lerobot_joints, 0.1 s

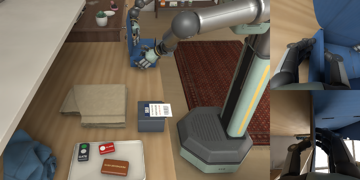R joints 79 50 -111 68 -25 54 -48, 620 -221 54, 5 84 -54, -100 5 -1, 0, tips 0 -8 142, 23 8 145, 0 7 145, -23 6 145. L joints 88 20 -127 109 -16 -56 -114, 589 -8 37, 72 -30 -62, -8 -93 35, 6, tips 0 12 143, 23 -6 143, 0 -12 145, -23 -18 145. Torso joints 727. Base. Camera 601 1086 721, 0 -77 -64, -100 1 -1
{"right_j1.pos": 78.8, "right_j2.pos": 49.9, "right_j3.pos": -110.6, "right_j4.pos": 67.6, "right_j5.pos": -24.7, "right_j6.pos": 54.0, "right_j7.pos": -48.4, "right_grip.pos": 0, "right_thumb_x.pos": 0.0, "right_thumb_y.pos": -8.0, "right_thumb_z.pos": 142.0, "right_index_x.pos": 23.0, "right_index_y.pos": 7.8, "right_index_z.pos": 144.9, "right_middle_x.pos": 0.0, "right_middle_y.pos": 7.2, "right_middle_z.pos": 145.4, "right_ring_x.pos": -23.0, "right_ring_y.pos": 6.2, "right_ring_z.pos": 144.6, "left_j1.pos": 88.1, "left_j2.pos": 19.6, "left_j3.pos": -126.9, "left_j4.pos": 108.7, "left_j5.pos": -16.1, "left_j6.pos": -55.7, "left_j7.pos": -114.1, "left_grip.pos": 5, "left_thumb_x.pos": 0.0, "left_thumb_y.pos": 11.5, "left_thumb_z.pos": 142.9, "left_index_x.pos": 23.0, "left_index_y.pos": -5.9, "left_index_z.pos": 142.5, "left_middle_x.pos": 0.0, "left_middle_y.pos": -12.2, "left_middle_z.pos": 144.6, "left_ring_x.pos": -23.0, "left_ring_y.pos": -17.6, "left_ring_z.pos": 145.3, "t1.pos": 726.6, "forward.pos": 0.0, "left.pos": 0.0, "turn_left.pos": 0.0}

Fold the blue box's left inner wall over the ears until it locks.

{"right_j1.pos": 78.4, "right_j2.pos": 49.7, "right_j3.pos": -110.7, "right_j4.pos": 67.3, "right_j5.pos": -24.6, "right_j6.pos": 54.1, "right_j7.pos": -48.5, "right_grip.pos": 0, "right_thumb_x.pos": 0.0, "right_thumb_y.pos": 10.6, "right_thumb_z.pos": 131.4, "right_index_x.pos": 23.0, "right_index_y.pos": -6.6, "right_index_z.pos": 137.5, "right_middle_x.pos": 0.0, "right_middle_y.pos": -0.3, "right_middle_z.pos": 142.4, "right_ring_x.pos": -23.0, "right_ring_y.pos": -2.3, "right_ring_z.pos": 140.5, "left_j1.pos": 86.1, "left_j2.pos": 18.6, "left_j3.pos": -122.4, "left_j4.pos": 107.6, "left_j5.pos": -25.3, "left_j6.pos": -57.9, "left_j7.pos": -112.2, "left_grip.pos": 0, "left_thumb_x.pos": 0.0, "left_thumb_y.pos": -7.3, "left_thumb_z.pos": 132.4, "left_index_x.pos": 23.0, "left_index_y.pos": -3.2, "left_index_z.pos": 141.3, "left_middle_x.pos": 0.0, "left_middle_y.pos": -5.5, "left_middle_z.pos": 141.7, "left_ring_x.pos": -23.0, "left_ring_y.pos": -1.8, "left_ring_z.pos": 140.2, "t1.pos": 726.3, "forward.pos": 0.0, "left.pos": -0.1, "turn_left.pos": 0.0}
